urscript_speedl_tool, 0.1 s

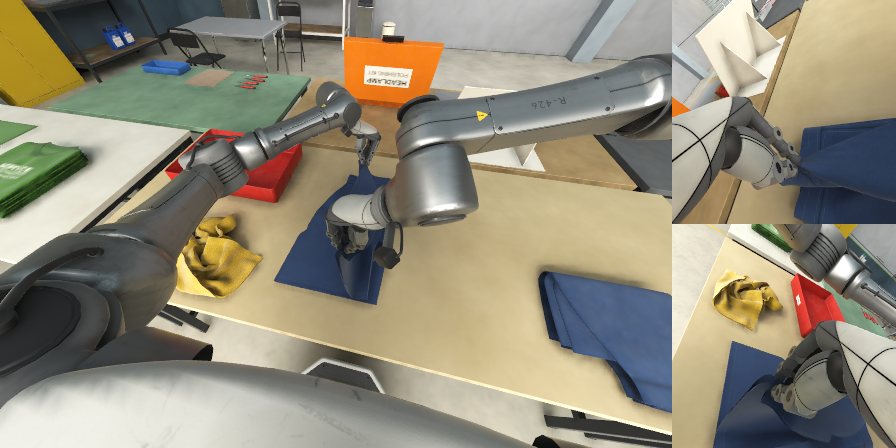R 21 384 243, 1 100 0, -78 1 62, 0, tips 18 44 133, 23 61 136, 6 59 135, -11 54 131. L 101 469 643, 1 100 0, -93 1 -36, 0, tips 17 -43 135, 27 -54 136, 2 -54 136, -11 -49 130. Base. Head 13 52. Camera 585, 0 79 62, 100 0 0

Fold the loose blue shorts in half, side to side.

speedl(in_tool([-0.001, -0.004, -0.001, 0.00, 0.00, 0.00]), a=5) # right
rq_move(255) # right
set_thumb([0.000, 0.000, 0.000]) # right
set_index([0.000, 0.000, 0.000]) # right
set_middle([0.000, 0.000, 0.000]) # right
set_ring([0.000, 0.000, 0.000]) # right
speedl(in_tool([0.003, -0.002, -0.001, 0.00, 0.00, 0.00]), a=5) # left
rq_move(255) # left
set_thumb([0.000, 0.000, 0.000]) # left
set_index([0.000, 0.000, 0.000]) # left
set_middle([0.000, 0.000, 0.000]) # left
set_ring([0.000, 0.000, 0.000]) # left
set_base([0.000, -0.004, 0.00])
set_head([0.00, 0.00])
